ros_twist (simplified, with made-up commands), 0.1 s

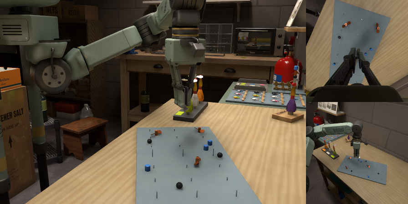R 634 -188 130, 0 0 -100, 94 35 0, 7. Base. Camera 597 -918 310, -5 97 -25, 100 5 0

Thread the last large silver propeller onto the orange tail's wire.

twist: {linear: {x: 0.047, y: 0.143, z: 0.076}, angular: {x: -0.03, y: 0.00, z: -0.72}}
gripper: {position: 0.000}
cmd_vel: {linear: {x: 0.000, y: 0.000}, angular: {z: 0.00}}
